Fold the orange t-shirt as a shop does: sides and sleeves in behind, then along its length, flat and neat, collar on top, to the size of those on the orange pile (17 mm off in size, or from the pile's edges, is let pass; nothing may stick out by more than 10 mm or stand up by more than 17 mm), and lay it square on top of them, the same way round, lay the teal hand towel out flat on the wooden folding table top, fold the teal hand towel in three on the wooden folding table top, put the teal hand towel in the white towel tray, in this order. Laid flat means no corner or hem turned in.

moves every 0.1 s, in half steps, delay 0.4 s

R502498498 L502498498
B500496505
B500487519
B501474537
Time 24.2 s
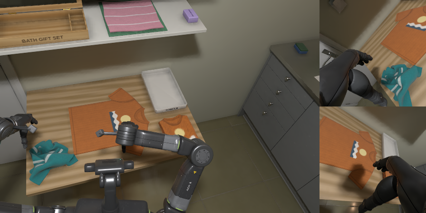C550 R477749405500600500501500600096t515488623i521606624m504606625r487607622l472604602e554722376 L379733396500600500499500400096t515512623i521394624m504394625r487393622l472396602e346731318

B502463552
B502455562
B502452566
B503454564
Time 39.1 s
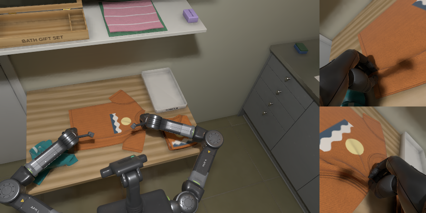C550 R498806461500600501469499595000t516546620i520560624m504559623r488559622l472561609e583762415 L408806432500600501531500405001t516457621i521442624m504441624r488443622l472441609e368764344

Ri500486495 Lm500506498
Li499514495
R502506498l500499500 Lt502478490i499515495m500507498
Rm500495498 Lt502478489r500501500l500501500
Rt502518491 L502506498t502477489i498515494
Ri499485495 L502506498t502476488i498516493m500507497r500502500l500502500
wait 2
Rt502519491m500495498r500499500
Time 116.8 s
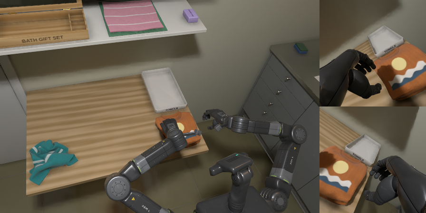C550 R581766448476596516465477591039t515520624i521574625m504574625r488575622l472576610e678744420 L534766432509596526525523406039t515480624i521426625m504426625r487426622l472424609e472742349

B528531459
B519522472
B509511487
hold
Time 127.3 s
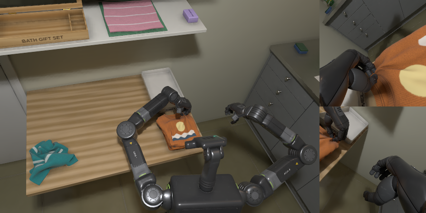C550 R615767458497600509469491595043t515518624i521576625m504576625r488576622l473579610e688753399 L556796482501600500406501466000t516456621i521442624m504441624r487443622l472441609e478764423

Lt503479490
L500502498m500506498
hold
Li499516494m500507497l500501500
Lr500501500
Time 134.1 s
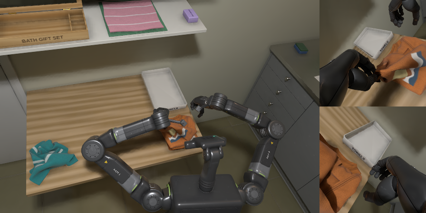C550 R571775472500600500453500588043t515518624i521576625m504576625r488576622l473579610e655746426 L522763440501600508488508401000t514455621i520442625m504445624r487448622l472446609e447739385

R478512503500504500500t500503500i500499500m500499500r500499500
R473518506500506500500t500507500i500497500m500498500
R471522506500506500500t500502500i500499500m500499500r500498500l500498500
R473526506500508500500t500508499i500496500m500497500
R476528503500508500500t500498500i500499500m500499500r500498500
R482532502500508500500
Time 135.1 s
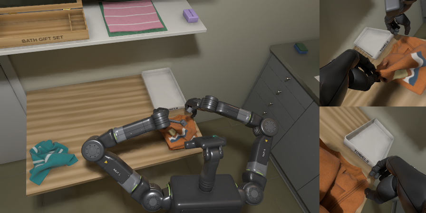C550 R563783474500600500459500591035t515523624i521572625m504573625r488574622l473576610e649748429 L522763440501600508488508401000t514455621i520442625m504445624r487448622l472446609e447739385

R500520498e501512504
Li500518493
R502500498
hold
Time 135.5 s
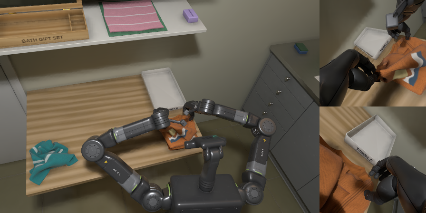C550 R561789474500600500461501592038t515520624i521573625m504573625r488573622l473576610e647749430 L522763440501600508487508401000t514455621i520442625m504445624r487448622l472446609e447739385

Lt504478489m501506498l500501500
Ri500501500r500501500
R502502500 Lr500501500
R502504500 Lm500506497
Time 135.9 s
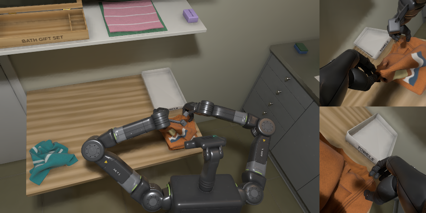C550 R561791474500600500461501592038t515520624i521573625m504573625r488573622l473576610e647750430 L522763440501600508488508401000t515455622i520442625m504445624r487448622l472446609e447739385

R502508498 Lt504477488
R502508498
R502508498
R502508500
R502508500
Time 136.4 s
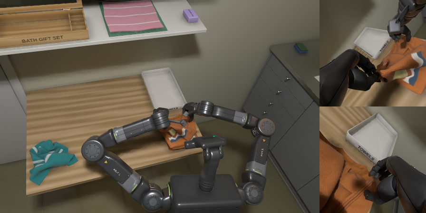C550 R561792474500600500461500592038t515520624i521574625m504573625r488574622l473576610e647751430 L522763440501600508488508401000t515455622i520442625m504446624r487449622l472447609e447739385

R502508500
R502506498
R502508498
R502508498t499500500
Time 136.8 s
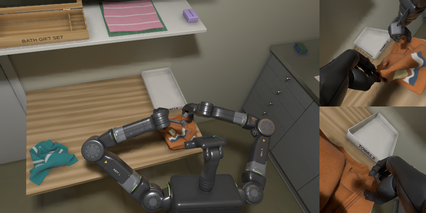C550 R561794474500600500461501592038t515520624i521574625m504573625r488574622l473576610e648752431 L522763440501600508488508401000t515455622i520442625m504446624r487449622l472447609e447739385

R502496498
hold
hold
hold
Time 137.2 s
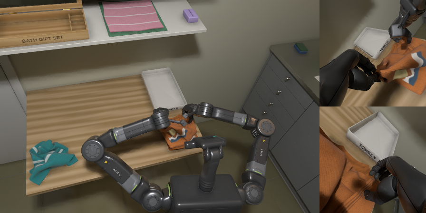C550 R561795474500600500461500592038t515520624i521574625m504573625r488574622l473576610e648752431 L522763440501600508488508401000t515455622i520442625m504446624r487449622l472447609e447739385

hold
hold
Rt500499501
Rt500501500r500498500l500498500
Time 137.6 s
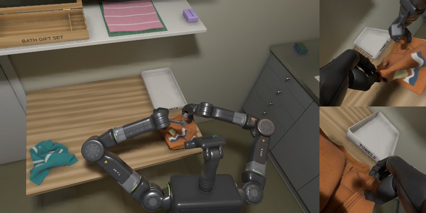C550 R561795474500600499461501592038t515520624i521574625m504573625r488574622l473576610e648752431 L522763440501600508488508401000t515455622i520442625m504446624r487449622l472447609e447739385

R502500498t501500500i500499500r500499500l500499500
R502502498
Rt500499500
R502502500
hold
Rr500498500l500498500
R502502498t501509499i500496500m500498500r500495500l500495500
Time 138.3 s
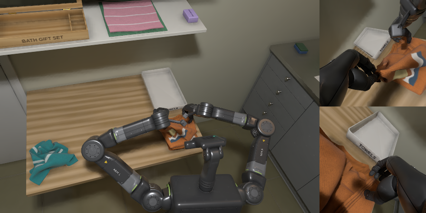C550 R561795474500600500461501592038t515521624i521573625m504573625r488573622l473575610e648752431 L522763440501600508488508401000t515455622i520442625m504446624r487449622l472447609e447739385

Rt501517497i499492499m500495499
Rt502523494i499489497m500493498r500496500l500496500
R502502500t502519495i500490498m500493499r500496500l500496500
Rt501508498i500495499r500496500l500496500
R502500498t499498502i500500501r500496500l500496500
Rt499494502r500496500l500496500
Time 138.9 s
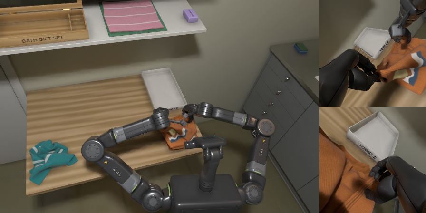C550 R561795474500600499461501592033t515523624i521571625m504572625r488570622l473572610e648752431 L522763440501600508488508401000t515455622i520442625m504446624r487449622l472447609e447739385

R502502498t499493503i500501501r500496500l500496500
Rt499493503i500501501m500499501
Rt499493503i500501501m500500501
Rr500498500l500499500
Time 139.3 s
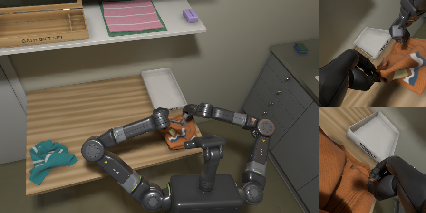C550 R561796474500600499461501592006t517542620i521561623m504565624r488565622l472567610e648753431 L522763440501600508488508401000t515455622i520442625m504446624r487449622l472447609e447739385

Rm500499500
Rt499493501i500501500m500501500r500501500l500501500
Rt499491502i500503500m500502500r500506500l500506500
Rt499489502i500504500m500503500r500508500l500507500
Rt499489502l500506500
Rt499488502
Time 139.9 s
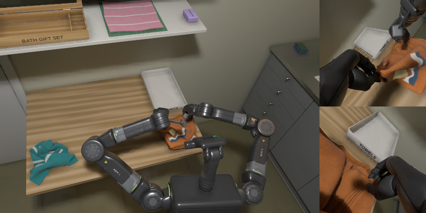C550 R561796474500600500461500592011t516537623i521563625m504564625r488559622l472562610e648753431 L522763440501600508488508401000t515455622i520442625m504446624r487449622l472447609e447739385

Ri500499500m500499500r500499500l500500499
R502502498t499490502r500499500
Rt500499501r500495500l500495500
Rt501506499i500497499m500499499
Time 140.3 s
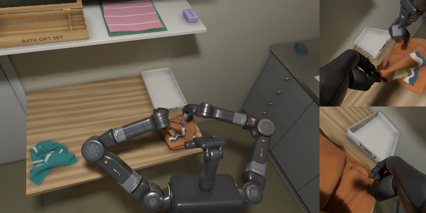C550 R561796474500600500461500592018t516534623i521567625m504567625r488567622l472569610e648753431 L522763440501600508488508401000t515455622i520442625m504446624r487449622l472447609e447739385

Rt501513497i500494498m500497499
Rt502521493i500489497m500495498
Rt502522491i500489497m500494498r500499500l500499500
R502500498t502517492i500490497m501494498r500498500l500498500
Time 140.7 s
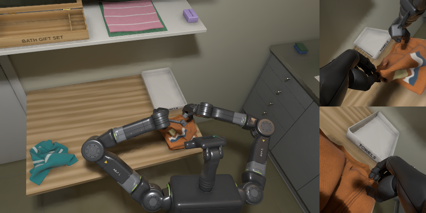C550 R561795474500600500461500592019t515531623i521566625m504566625r488564622l472566609e648753431 L522763440501600508488508401000t515455622i520442625m504446624r487449622l472447609e447739385

Rt502514494r500497500l500497500
R502500498t502512495i499492498m500495499
Rt501510496i499493498r500498500l500498500
R502502498t501507498i499494499m500497500r500498500
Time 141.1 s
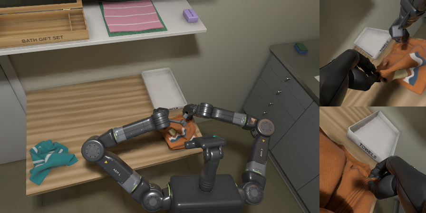C550 R561796474500600499461501592002t516544620i521560623m504562623r488562622l472564609e648753431 L522763440501600508488508401000t515455622i520442625m504446624r487449622l472447609e447739385

Rt500503499i500496499l500498500
Rt500500501i500497499m500498500
R502504498i500497499r500499500
Rt500502499i500496499
R502504498500500500500t501507498i500493499m500496499r500499500
R502502498t502515493i500489496m501494497l501499500
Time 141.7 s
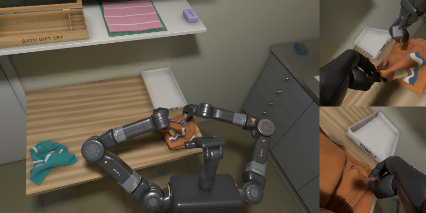C550 R561796474500600500461500592002t516544621i520560624m504561624r488558622l472560609e648753431 L522763440501600508488508401000t515455622i520442625m504446624r487449622l472447609e447739385

Rt502518491i499487495m501493497
Rt503520490i499486495m500492497r500498500l500499500
Rl500499500
Rm500492497
Rt503521490i500485494m501492497l500499500
hold
hold
R502504498i499484494r500499500l500499500
Rm500491496
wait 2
R503496497t502521489m501491497 L500490500
R505486497502502500500 L498482500502498500500
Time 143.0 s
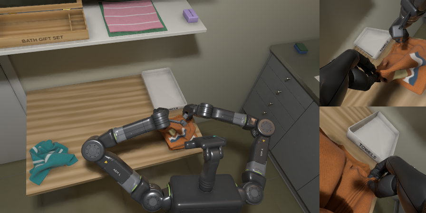C550 R561796474500600500461500592000t517544622i522559625m504560625r487555622l472556609e648753431 L522763440501600508488508401000t515455622i520442625m504446624r487449622l472447609e447739385

R508478498502502502500i498484494 L498474498504498499500
R508470498502502502500t502522489r500499499 L498472498
R510468498502502502500m500491496l500499500 L496470499504498501500
R509466496504504501500r500499500 L496470501506498501500
R511464496504504501500 L496468501
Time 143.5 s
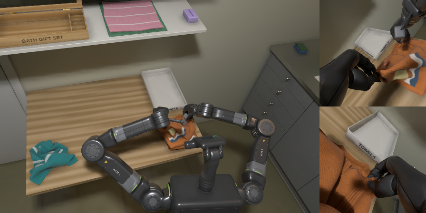C550 R562795474500600500462500592000t517544622i522559625m504559625r488555622l472556609e648752431 L522761440501600509488509401000t515455622i520442625m504446624r487449622l472447609e447739385

R513458495504504501500m501491496 L496466501506498499500e504504509
R515456495 L496464501506498499500e504504511
R515454495502504502500 L495464503506498501500
R517452492504504501500 L497460503506498501500
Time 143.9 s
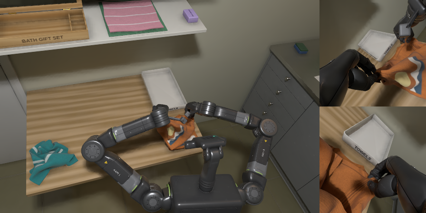C550 R563789474499600503463497593000t516544622i522559625m503559625r487554622l472555609e649750430 L521756441501599512489512401000t515455622i520442625m504446624r487449622l472447609e447738384

R519450492504504501500 L496460501506498501500
R521446491504504501500 L498460500506498499500
R523446491504504501500 L497460503506496499500
R523442491505506503500 L497458505506496499500
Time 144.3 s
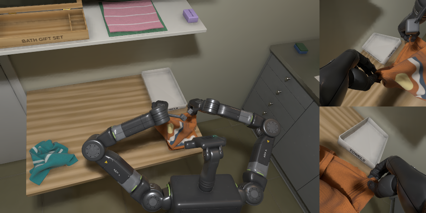C550 R566781473498600504466495594000t516544622i522559625m504559625r487554622l472555609e651747428 L519749442501599516490516402000t515455622i520442625m504446624r487449622l472447609e448738385

R524440489507506503500 L498458502508496500500
R526438486511508502500 L500458502510496500500
R527438484513508501500 L500458502510496500500
R529434483513508503500 L499456504510496500500
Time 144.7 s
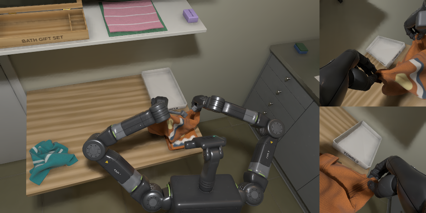C550 R569772472498600507468492594000t516544622i522559625m504559625r487554622l472555609e653743425 L519743442502598519492519402000t515455622i520442625m504446624r487449622l472447609e449735385

R529434483513508503500e519474473 L499458504508494500500
R531434481513508501500 L500460502510494500500e513492512
R532432479513508501500 L500460502510494500500
R534432476513508501500 L500460502510496500500
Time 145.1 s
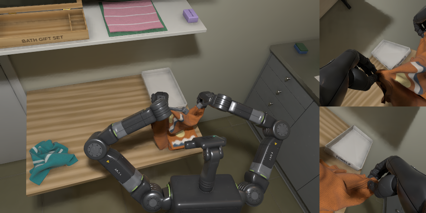C550 R574759470497599515473485595000t516544622i522559625m504559625r487554622l472555609e656739421 L518734444501597525495525403000t515455622i520442625m504446624r487449622l472447609e451733385

R536432476513508503500 L501462504509496502500
R536432476513508503500 L500462502511496502500
R538432475513508501500 L500462502510496500500
R535434474513506501500 L500464502510496500500
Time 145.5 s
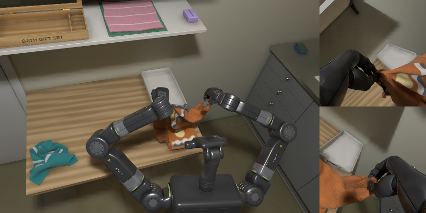C550 R580746467496597523479476595000t516544622i522559625m504559625r487554622l472555609e660733416 L518726445500595531499531405000t514455622i520442625m504446624r487449622l472447609e453730386

R535436474513506501500 L500466502508496500500
R538436475511506502500 L500468502508496500500
R536436476511508502500 L500468502508496498500i500518493
R534440476511508502500 L498470500508496498500
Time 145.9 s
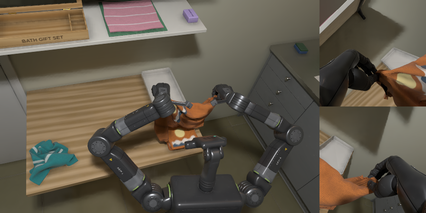C550 R587733463496595532484468593000t516545622i522559625m504559625r487554622l472555609e663730411 L518719446499593537501537407000t514455622i520442625m504446624r487449622l472447609e455728386

R532444477511506502500 L500472500506496501500
R530448477509504502500 L500474500506496501500
R528450478508504500500e503498493 L500476502506498501500l500501500
R526454480508506500500e501498496 L500480502506498501500
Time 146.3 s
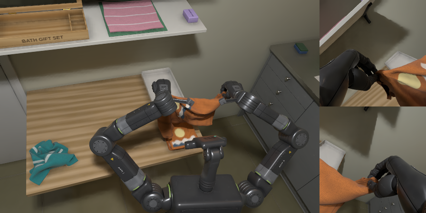C550 R594721459496592539489461591000t516545622i522560625m504559625r487554622l472555609e666727406 L518713447498591542504542409000t515455622i522442626m504446624r487449622l472447609e457726386

R521460483506504501500 L500482500i497518493
R514474489 L500486498504498499500
R507488492i498483493 Lr500501500
Lt503477488m500505498
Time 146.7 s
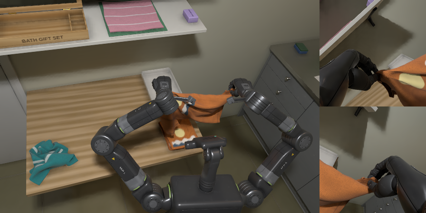C550 R600711455496589545492455589000t516545622i522560625m504559625r487554622l472555609e668725402 L517708448497589545505546411000t516454622i523443626m504447624r487449622l472447609e459724386

hold
hold
Li497518492
Li497519492l500501500
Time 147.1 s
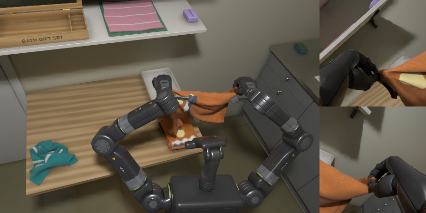C550 R602707454497588546493453588000t516545621i520560625m504559625r487554622l472555609e668724401 L517707448497588547506547412000t516455622i523443626m504447623r487449622l472448609e460723386

R499498496 Lt504478489r500501500
hold
hold
hold
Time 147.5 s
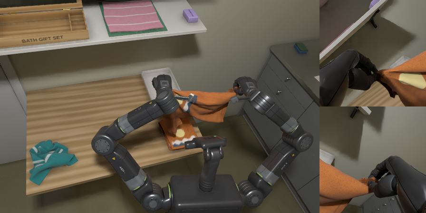C550 R602707454497589546493453588000t515545621i519560625m504559625r487554622l472555609e668724401 L517707448497588547506547412000t513453621i520442626m504451622r487450622l472448609e460723386

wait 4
B499503502
B497512507
L497498495 B495524513
B491537520
L485500495500500498500 B488548527
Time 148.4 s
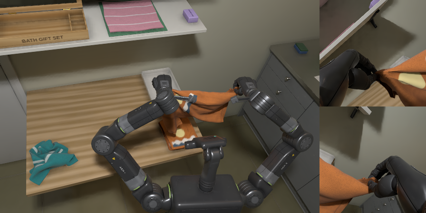C550 R602707454497589546493453588000t515545621i519560625m504559625r487554622l472555609e668724401 L517707448497588547506547412000t513453622i519442626m504449623r487451622l472449609e460723386

B486555532
R497496495502502500500 B485560534
L506498499 B484563535
B484563535
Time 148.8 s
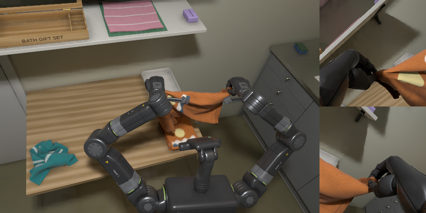C550 R590708452495589546491454588000t516545621i519560625m504559625r487554622l472555609e656724402 L506707444495588547509547412000t513453622i519442626m504449623r487451622l472449609e448723379

B484559534
B486553531
R506498499 B489545526
B492535520
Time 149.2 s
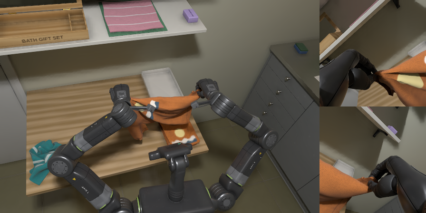C550 R553707445491588546483453587000t516545621i519560625m504559625r487554622l472555609e624724401 L469707428491588546518547413000t513453621i519442626m504449623r487451622l472449609e420723359

B495523513
hold
hold
hold
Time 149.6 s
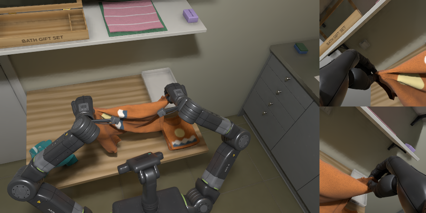C550 R518707435487588545474453584000t516545621i519560625m504559625r488554622l472555609e595724398 L437707410487588545526547416000t513453621i519442626m504449623r487451622l472449609e396723338

hold
R492496493500498500500
hold
hold
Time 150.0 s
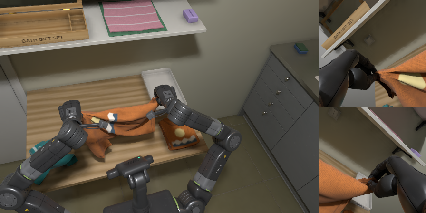C550 R511707433486588545473453584000t516545621i519560625m504559625r488554622l472555609e588724397 L430707406486588545527547416000t513453621i519442626m504449623r487451622l472449609e390723332

hold
hold
hold
hold
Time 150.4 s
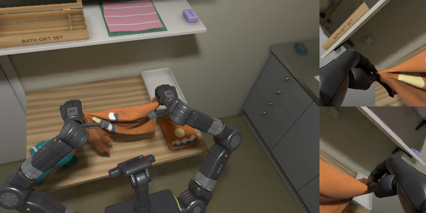C550 R511707433485588544472453584000t516545621i519560625m504559625r488554622l472555609e588724398 L430707406486588545527547416000t513453621i519442626m504449623r487451622l472449609e390723332

hold
R502498498 L499498496
R503498497 L497498495
L492500493
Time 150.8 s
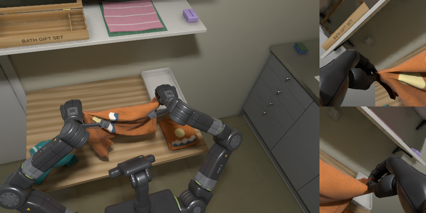C550 R511707433485588544472453584000t516545621i519560625m504559625r488554622l472555609e588724398 L431707406486588545527547416000t513453621i519442626m504449623r487451622l472449609e390723332

R503498495498500498500 L492500493498500498500
R503498495 L490500494
R505498495 L490498492498500498500
R505498497 L490500492
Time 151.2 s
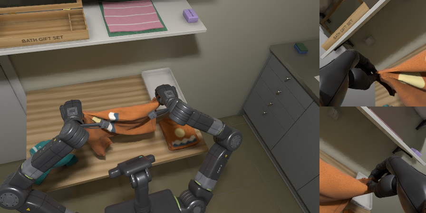C550 R512708433485588544472453584000t516545621i519560625m504559625r488554622l472555609e588724398 L431707406485588545527547416000t513453621i519442626m504449623r487451622l472449609e390723332

R505498497498502500500 L490500492498500500500
R505498497 L492500491
R505498497498500498500 L492498491498500500500
L494498493
